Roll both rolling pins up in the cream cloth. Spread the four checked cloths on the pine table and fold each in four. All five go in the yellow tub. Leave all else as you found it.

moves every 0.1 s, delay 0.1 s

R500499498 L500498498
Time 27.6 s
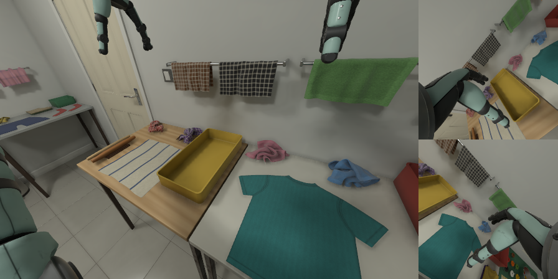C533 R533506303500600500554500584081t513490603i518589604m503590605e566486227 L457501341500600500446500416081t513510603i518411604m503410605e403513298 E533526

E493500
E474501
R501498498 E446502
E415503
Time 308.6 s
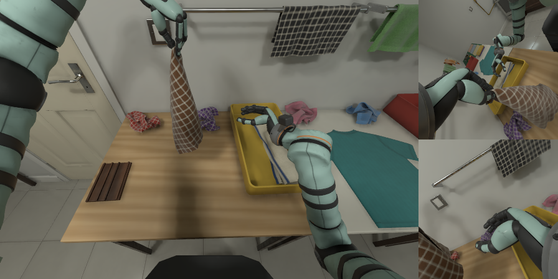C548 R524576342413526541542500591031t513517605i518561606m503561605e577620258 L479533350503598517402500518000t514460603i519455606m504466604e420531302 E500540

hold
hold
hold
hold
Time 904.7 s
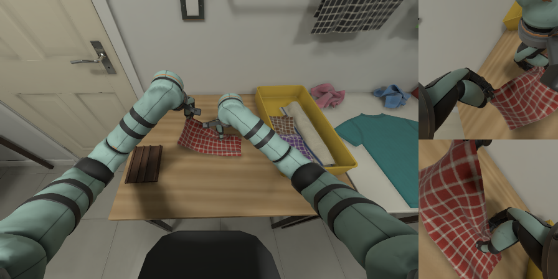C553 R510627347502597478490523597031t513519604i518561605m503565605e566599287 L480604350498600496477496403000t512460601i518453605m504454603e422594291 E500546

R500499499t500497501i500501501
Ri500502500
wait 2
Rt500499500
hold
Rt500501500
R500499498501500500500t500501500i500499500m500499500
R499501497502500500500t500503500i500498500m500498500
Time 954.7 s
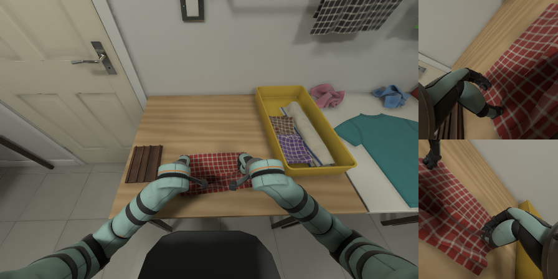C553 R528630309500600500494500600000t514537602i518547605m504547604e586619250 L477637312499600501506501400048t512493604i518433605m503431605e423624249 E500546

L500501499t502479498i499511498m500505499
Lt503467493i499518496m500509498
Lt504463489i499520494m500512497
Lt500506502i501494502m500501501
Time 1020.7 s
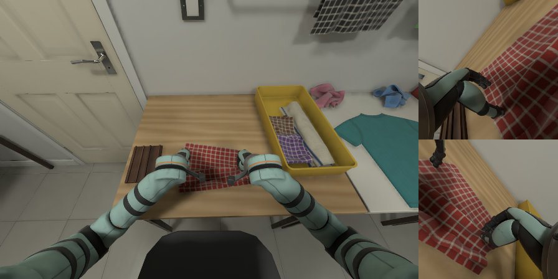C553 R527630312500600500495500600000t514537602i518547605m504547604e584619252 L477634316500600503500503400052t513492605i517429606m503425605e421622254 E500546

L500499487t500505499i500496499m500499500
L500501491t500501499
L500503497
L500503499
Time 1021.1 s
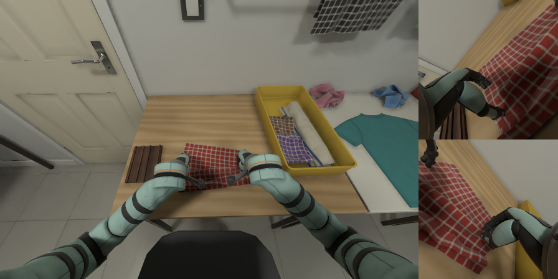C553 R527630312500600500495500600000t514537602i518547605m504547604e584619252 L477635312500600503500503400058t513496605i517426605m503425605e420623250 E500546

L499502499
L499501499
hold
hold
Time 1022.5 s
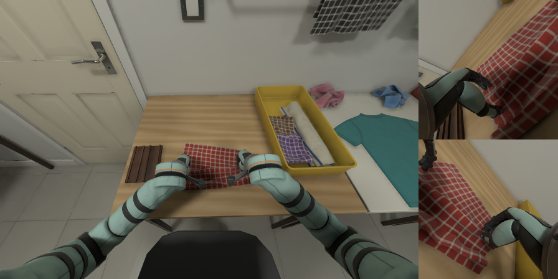C553 R527630312500600500495500600000t514537602i518547605m504547604e584619252 L477637313500600501500501400042t513487604i517436605m503430605e420623250 E500546

Lt501490497i500508498m500508499
Lt500501500i500500501m500504500
Lt499513503i500491502m500498501
Lt498520505i500486503m500494502
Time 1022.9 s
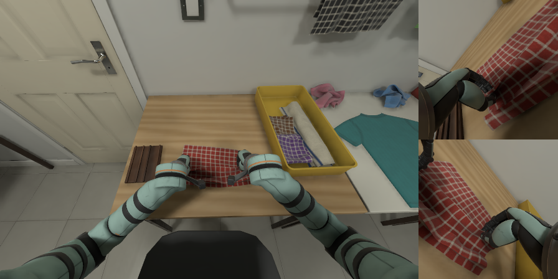C553 R527630312500600500495500600000t514537602i518547605m504547604e584619252 L477637312500600502500502400010t514467600i517448603m503440603e420623250 E500546

Lt499518504i500487502m500494502
Lt499514502i500489501m500495501
Lt500512501i500495500m500498500
Lt500511500i500499500
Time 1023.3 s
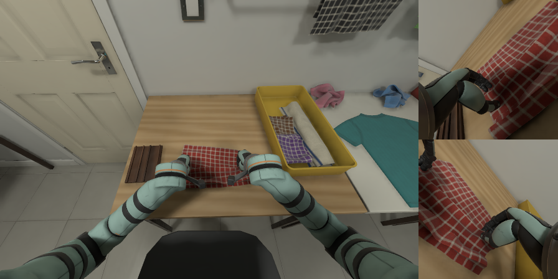C553 R527630312500600500495500600000t514537602i518547605m504547604e584619252 L477637313500600502500502400034t513481604i517434606m503434605e420623250 E500546

Lt500510500m500501500
Lt500509500i500502500
Lt500502501i500502500m500502500
Lt500496500i500502500m500501500
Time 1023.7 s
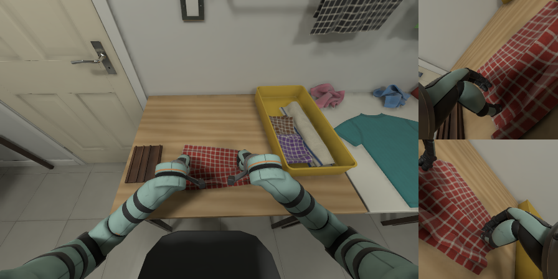C553 R527630312500600500495500600000t514537602i518547605m504547604e584619252 L477637313500600502500502400042t512489604i517433605m503434605e420623250 E500546

Lt501485498i500508499m500504499
Lt502477495i500513497m500506498
Lt503473493i500516496m500508498
Lt502480494i500513497m500508498
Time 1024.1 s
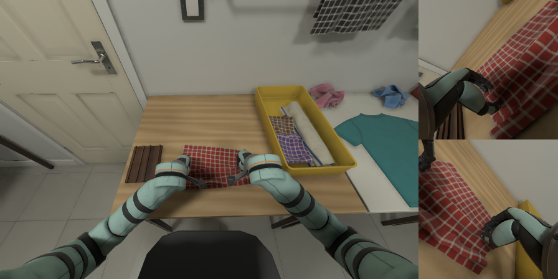C553 R527630312500600500495500600000t514537602i518547605m504547604e584619252 L477637312500600501500501400026t513478603i517441604m503438604e420623250 E500546

L500500499t500493499i500505499m500506500
L500501498t499503503i500500501m500503501
Lt499507504i500498502
Lt499508504i500498502
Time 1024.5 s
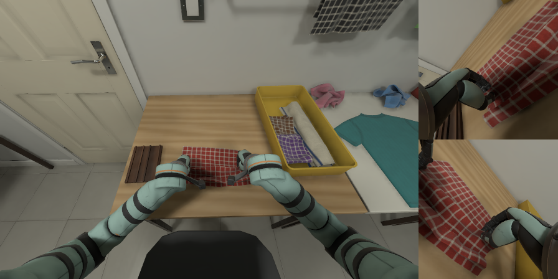C553 R527629312500600500495500600000t514537602i518547605m504547604e584619252 L477637312500600502500502400002t515462599i517450603m503445603e420623250 E500546

hold
Lt499505501i500496501m500500501
Lt499509502i500493501m500497501
Lt499512502i500491501m500495501
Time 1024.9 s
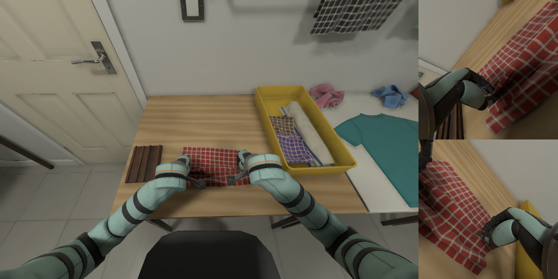C553 R527630312500600500495500600000t514537602i518547605m504547604e584619252 L477637312500600502500502400007t514468602i517450604m503445604e420623250 E500546

Lt499512502
L499501500t499513502i501493501m500496501
Lt500510502i501497501m500499501
Lt500506502i501497501m500498501
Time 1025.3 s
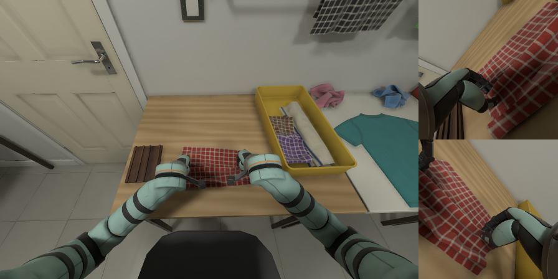C553 R527630312500600500495500600000t514537602i518547605m504547604e584619252 L477637313500600502500502400020t513475603i517442605m503442605e420623250 E500546

Lt500497500i500502500m500501500
L500502498t501491498i499506499m500502499
Lt501486496i499510498m500505499
Lt502479492i499514496m500507498
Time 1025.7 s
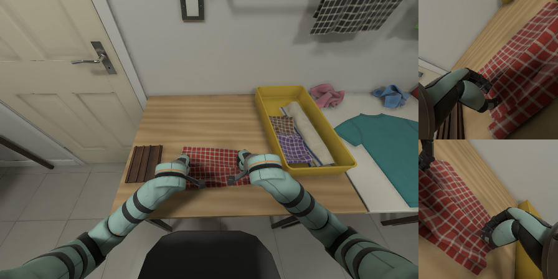C553 R527630312500600500495500600000t514537602i518547605m504547604e584619252 L477637313500600502500502400019t513474603i518442605m503442605e420623250 E500546

Lt502479491i500515495m500508498
Lt502482491i500513495m500508498
Lt502485493
Lt501488495i499511496
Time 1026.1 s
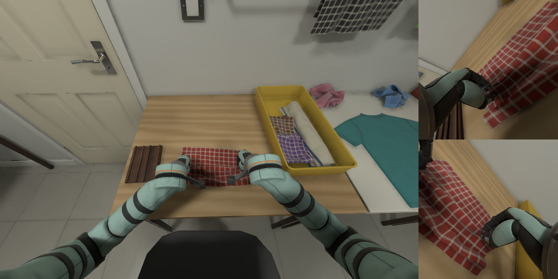C553 R527630312500600500495500600000t514537602i518547605m504547604e584619252 L477637312500600502500502400000t514461600i518450603m503449603e420623250 E500546

L500501499t500491497i499509498m500503500
L500502500t500495499i499507498m500502500
Lt500496499i500506498
Lt500496499i500506498
L499501499t500494498i500507498
Lt501486493i500513495m501505498
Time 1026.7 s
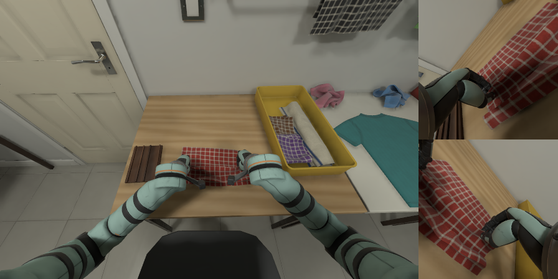C553 R527630312500600500495500600000t514537602i518547605m504547604e584619253 L477637313500600502500502400000t514461601i517450604m503450604e419623250 E500546

L500502500t502481489i499517493m501508497
Lt502479488i499518492
Lm500508497
L499501499t504478487i501519492m500507497
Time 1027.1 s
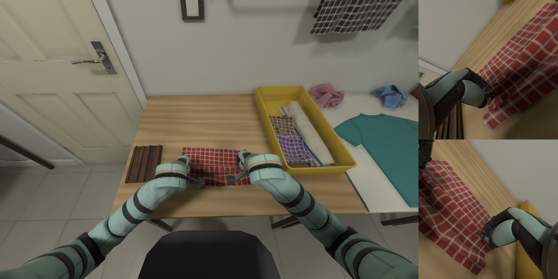C553 R527630312500600500495500600000t514537602i518547605m504547604e584619253 L477637313500600502500502400000t513461601i515450604m504452603e420623250 E500546

hold
Lt503477487i500520491m501508496
Lt501476486
Li494515492
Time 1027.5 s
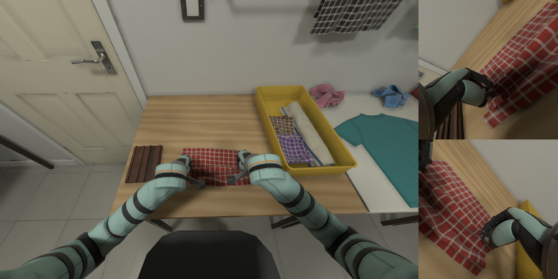C553 R527630312500600500495500600000t514537602i518547605m504547604e584619252 L477637312500600502500502400000t514459601i522454604m504452604e420623250 E500546

Li495516492m500509496
hold
Li496517492
Li499519491
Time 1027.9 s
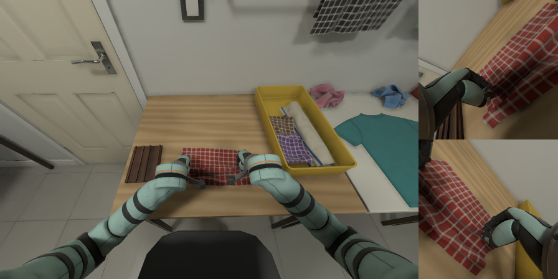C553 R527630312500600500495500600000t514537602i518547605m504547604e584619252 L477637312500600502500502400000t511459601i517452604m503452604e420623250 E500546

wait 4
L500501499
L500500499
L500499499
L500498499
L500496499t505477487
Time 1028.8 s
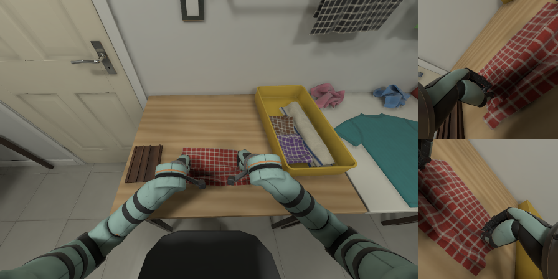C553 R527630312500600500495500600000t514537602i518547605m504547604e584619252 L477637312500600502500502400000t512459601i519453604m503452604e420623250 E500546

L500495499
L500493499t505477486
L500492499t505477486m501510496
L499492499m501510495
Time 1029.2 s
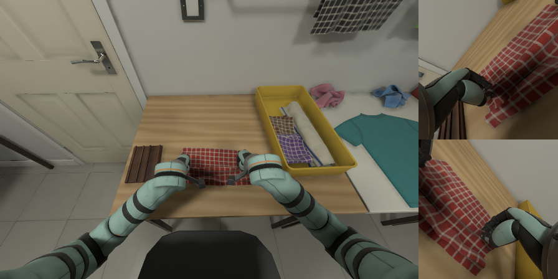C553 R527629312500600500495500600000t514537602i518547605m504547604e584619252 L477635312500600502500502400000t512459601i519453604m503452604e421623250 E500546

L499491500
L500491500
L500492499
hold
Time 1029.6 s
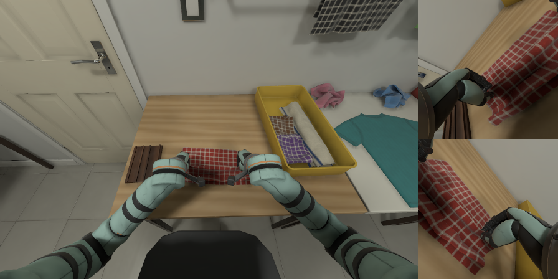C553 R527629312500600500495500600000t514537602i518547605m504547604e584619252 L477632312500600502500502400000t512459601i519453604m504452604e423624250 E500546

L500498499
hold
hold
R500495500 L500495500
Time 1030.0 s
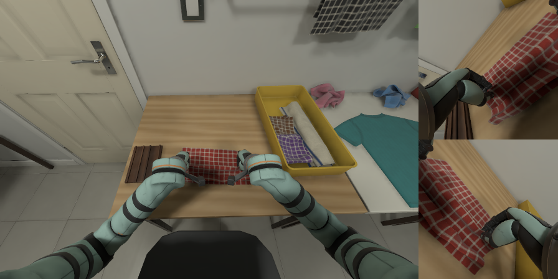C553 R527630312500600500495500600000t514537602i518547605m504547604e584619252 L477631312500600502500502400000t512459601i519453604m504452604e424624250 E500546

R500490500501500500500 L500490501501500500500
R499486501501501500500 L500486502
R499484502501501500500 L500483502501500500500e508499507
R500483503502501500500 L499482503e508498508
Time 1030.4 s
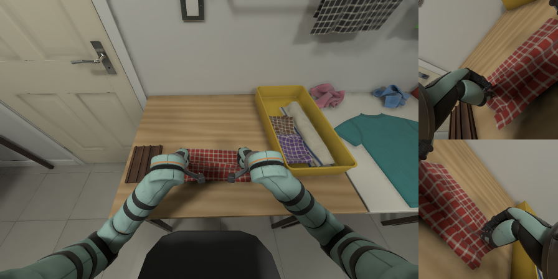C553 R527625313500600501496499600000t514537602i518547605m504547604e582619253 L477626313500600503500503400000t512459601i519453604m504452604e427624251 E500546

R500483504502501500500 L499482504502500500500e505497511
R499483504502501500500 L500483504e502496514
R499483504502501500500 L500483505502500500500e505496513
R500483505503501499500 L500482506502500500500e509497511
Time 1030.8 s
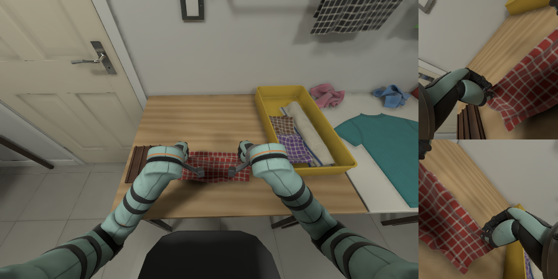C553 R527619315500600503497497600000t514537602i518547605m504547604e577620256 L477620315500600505500505400000t512459601i519453604m504452604e429623256 E500546

R500483506503501499500 L500483506502500500500e510497509
R499483506503500500500 L500483507502500500500e510496509
R499483507503500500500 L500484507502500501500e509496510
R500484508503501500500 L499485508502500501500e507496511
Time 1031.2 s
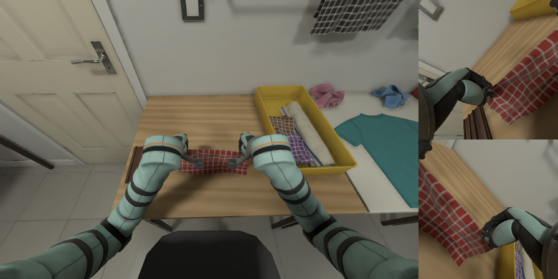C553 R527611318500600508498492600000t514537602i518547605m504547604e573619260 L477612319500600508500508400000t512459601i519453604m504452604e434621260 E500546

R500485509 L500486509502500500500e506495511
R499486510502500500500 L500486510502500500500e505494512
R499487510503500500500 L499487511502500500500
R500488511 L500487512503500500500
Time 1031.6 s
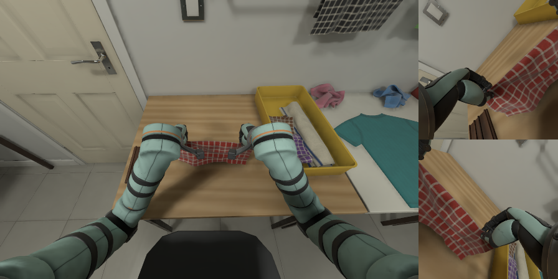C553 R527605323500599511499489599000t514537602i518547605m504547604e570617265 L477606324499599510500510401000t512459601i519453604m504452604e437619264 E500546

R500488513502500500500 L500487512
R499488513502500500500 L499489513502499500500
R500489514502500500500 L500490514e490489518
R500491514502500500500 L500491514502500500500e481486521
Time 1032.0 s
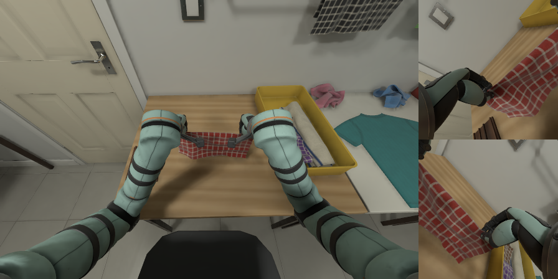C553 R527601329500599514499486599000t514537602i518547605m504547604e569614270 L477602330499599513501513401000t512459601i519453604m504452604e438616270 E500546

R499492514502500500500 L499492514503501500500e480485519
R499493515502500500500 L499493515e484487516
R500494515502500500500 L500494515502500499500e489488513
R500495515503500500500 L500495515e491489511
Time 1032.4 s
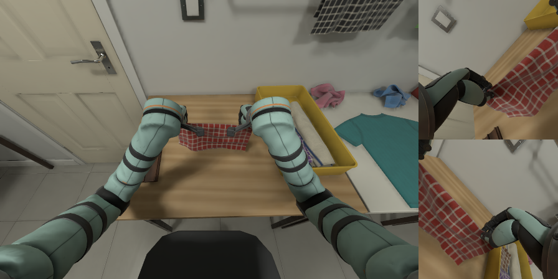C553 R527598336500599516499484599000t514537602i518547605m504547604e570610275 L477599337500599516500516401000t512459601i519453604m504452604e431610278 E500546

R500496514 L500496514502500500500
R500497511 L500497511502500500500
R500497508502500501500 L499497508
R500498504 L499498504501500500500
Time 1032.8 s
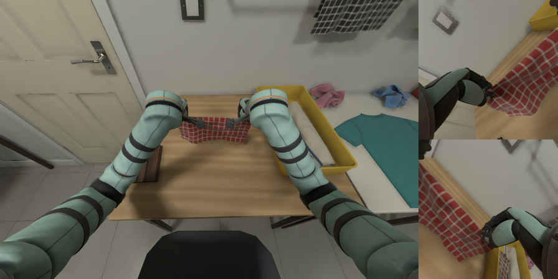C553 R527597343500598518499482598000t514537602i518547605m504547604e572607279 L477598343500598518501518402000t512459601i519453604m504452604e428606282 E500546

R500498500
hold
hold
L500498499
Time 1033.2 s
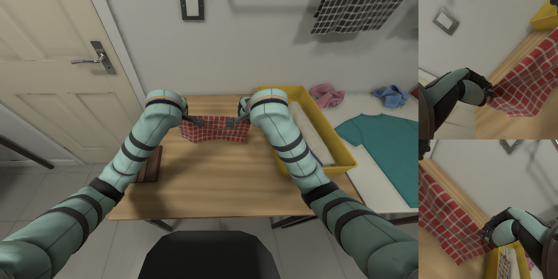C553 R527597344499598520499480598000t514537602i518547605m504547604e573606279 L477598344500598519500519402000t512459601i519453604m504452604e428606282 E500546

hold
hold
hold
hold
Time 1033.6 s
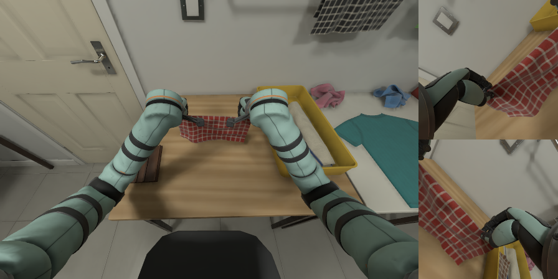C553 R527597344499598520499480598000t514537602i518547605m504547604e573606279 L477598344500598519500519402000t512459601i519453604m504452604e428606282 E500546

hold
hold
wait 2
R500498504 L500499503
R501499509 L501499508
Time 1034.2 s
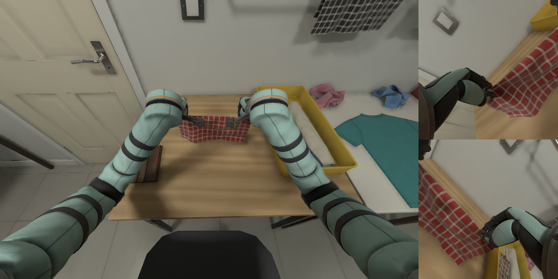C553 R527597344499598520499480598000t514537602i518547605m504547604e573606279 L477598344500598519500519402000t512459601i519453604m504452604e428606282 E500546

R501500513 L501499513
R501499515501500500500 L501499516501500500500
R502499516502500500500 L500499516502500500500
R502500516502500500500e508491507 L500499515503500500500
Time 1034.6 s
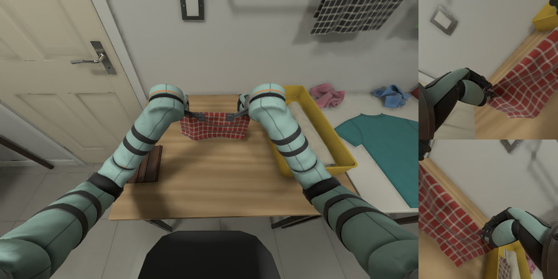C553 R527597348499598519499481598000t514537602i518547605m504547604e574604282 L477598349499598519500519402000t512459601i519453604m504452604e427603285 E500546

R501500515503500500500 L501500514503500500500
R501501514503500500500 L501501514503500500500
R500503514503500500500 L500502515503500500500
R499504515504500500500 L499504515504500499500
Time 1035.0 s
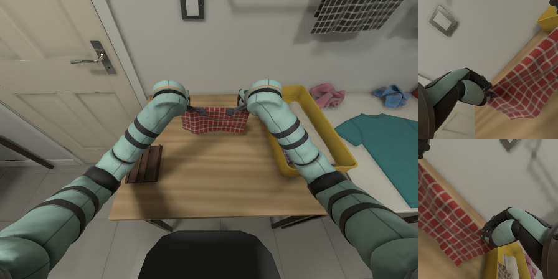C553 R528598357500597523499477597000t514537602i518547605m504547604e577600284 L478599357499597523500523403000t512459601i519453604m504452604e426600288 E500546

R499506513505500500500 L499507513505501499500
R500510510507500500500 L499510509506500500500e490497499
R500513503510500501500 L500512502509500500500
R500514495512500501500 L500514496512500500500
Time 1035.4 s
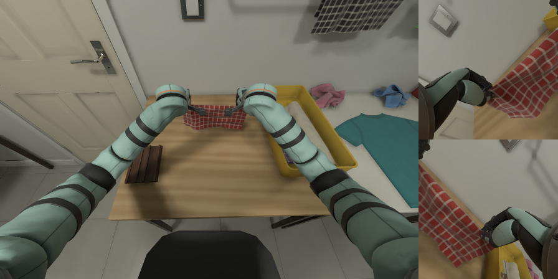C553 R528602363500595530499470595000t514537602i518548605m504547604e579600283 L477603364500596529500529404000t512459601i519453604m504452604e423598288 E500546

R500514490510500500500 L500514490511500500500
R500513488507500500500 L500512488508500500500
R500511487504500500500 L500511487504500500500
R500509485502500500500 L500509485
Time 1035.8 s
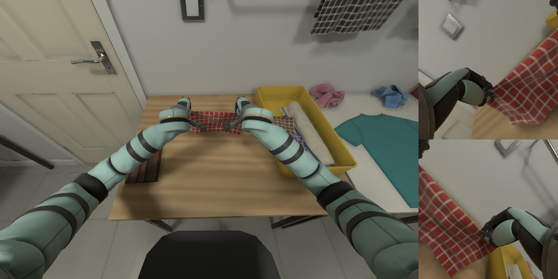C553 R528609361500590544499456590000t514537602i518548605m504547604e582605276 L477609361500590544500544410000t512459601i519453604m504452604e418603282 E500546

R501508483 L500507483501500500500
R501506483 L500507482
R500505483e506504491 L500506482
R500505483e506504491 L501504484
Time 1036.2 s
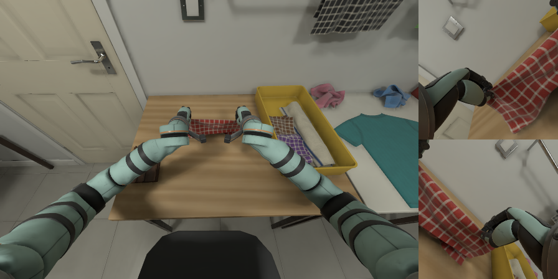C553 R528612355500589545499455589000t514537602i518548605m504547604e584609270 L477613355500589545500545411000t512459601i519453604m504452604e416607277 E500546

R500503486 L501503487
R500501490 L500501490e497501497
L500500494
R500499498
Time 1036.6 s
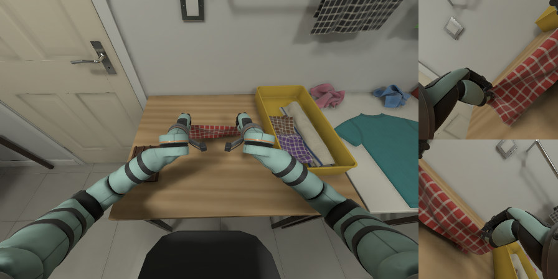C553 R528615349500589545499455589000t514537602i518548605m504547604e586611267 L477615349499589545500545411000t512459601i519453604m504452604e415610274 E500546

hold
hold
hold
R500500496 L499500496
R500502493 L499502493
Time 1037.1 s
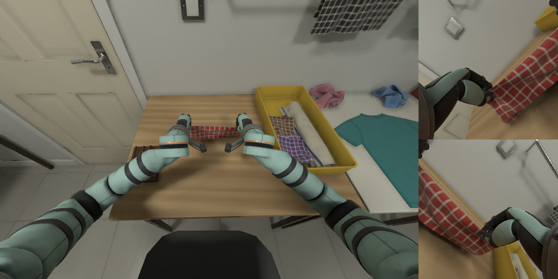C553 R528615348500589545499455589000t514537602i518548605m504547604e586611266 L478616349499589545500545411000t512459601i519453604m504452604e415610273 E500546

R500504491 L500503491
R499506489 L500504489
R500507488 L500506488
R500506488 L500506488
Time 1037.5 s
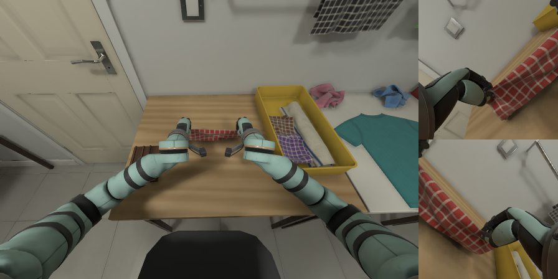C553 R528617345500589545499455589000t514537602i518548605m504547604e586613263 L477618345499589545500545411000t512459601i519453604m504452604e414611271 E500546

R500507489 L500507488
R500508489 L500507489
R500508489 L500507490499500500500
R500508489 L500508490
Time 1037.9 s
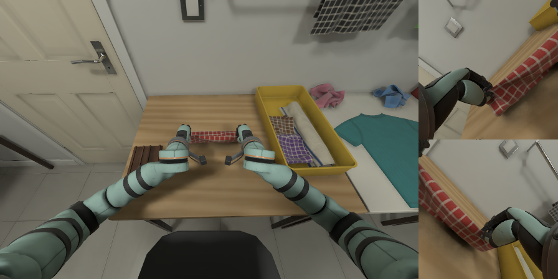C553 R528621340500589545499455589000t514537602i518548605m504547604e587615259 L477621340499589545500545411000t512459601i519453604m504452604e414614267 E500546

R500508490499500500500 L500508489
R500508490 L500508489499500500500e497502495
R500508490499500500500 L500508490
R500508490498500500500e504500495 L500509490499500500500
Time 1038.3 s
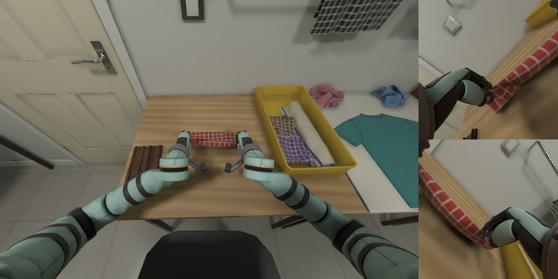C553 R528625336500590544499456590000t514537602i518548605m504547604e588616255 L477625336500590544500544410000t512459601i519453604m504452604e413615263 E500546

R500508490498500500500 L500508490498500500500
R501508490498500500500 L500507490498500500500
R500506492 L500506492498500500500
R500504494499500500500 L500504494498500500500
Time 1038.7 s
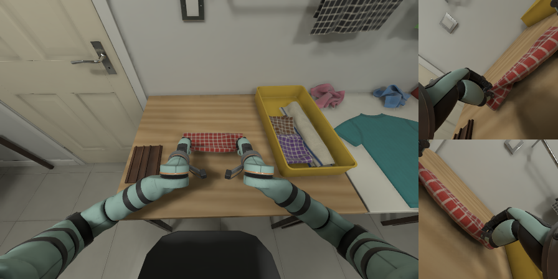C553 R528630332500591542499458591000t514537602i518548605m504547604e589617252 L477630332499591542500542409000t512459601i519453604m504452604e412616260 E500546

R500501497499500500500 L500502497
hold
hold
L500498499
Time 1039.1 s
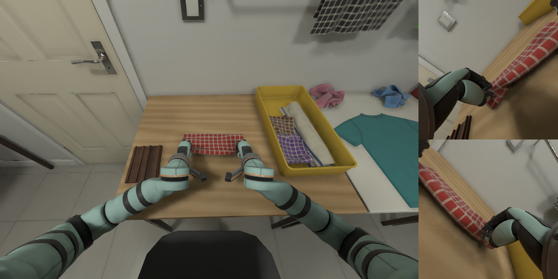C553 R528631330499591541499459591000t514537602i518548605m504547604e589617251 L477631331499592540500540408000t512459601i519453604m504452604e412617259 E500546

hold
hold
R500500497498500500500t503523487i498480490m500491496 L500499498498500500500t505479488i498517492m500509496
R500501496496500500500t501511495i499489495m500497498 L500500496496500500500t503492496i498509496m500505498
R500501495495500500500t499496501i499500499m500503500 L500500495496500500500t502508502i499499500m500498500
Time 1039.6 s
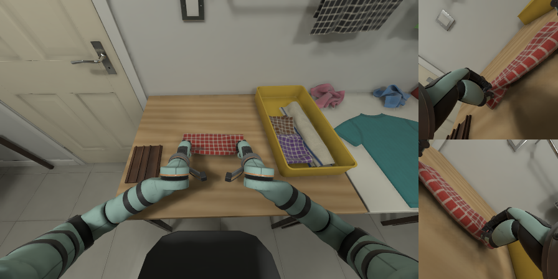C553 R528632330499592538499461592000t514537602i518548605m504547604e589617250 L478631330499593538500538407000t511459601i517452604m503452604e412617259 E500546

R500500495495500500500t499491502i499503500m500504501 L500500495495500500500t502513503i501497501m501497501
R500499495495500500500t499486503i499508501m500508501 L500499495494500499500t502518503i501493501m501493501
R500499495494500500500t499490502i500506501m500504501 L500499495494500499500t501512502i501496501m500496501
R499499495494500499500t500491500i500507500m500507500 L500499496495500500500t500510500i500493500m500493500
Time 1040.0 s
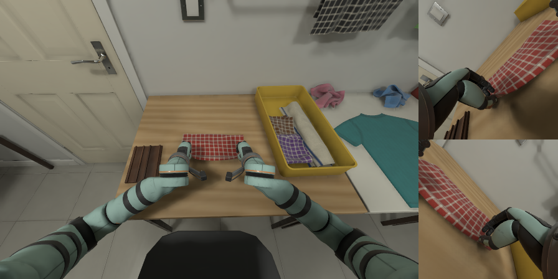C553 R528632328499595532499468595008t513530604i517550605m504551605e588618250 L478632328500595531500531405008t513470604i518449605m504449605e414618258 E500546

R499499496495500499500t500498500i500501500m500501500 L500499496495500500500t500502500i500498500m500499500
R500499496495500500500t500494500i500506500m500506500 L500499495494500500500t500505500i500494500m500494500e504501502
R500499495494500500500t500498500i500502500m500502500 L500499495494500500500t500502500i500498500m500498500
R500499495494500500500t500493500i500507500m500507500 L500499495495500500500t500507500i500493500m500493500
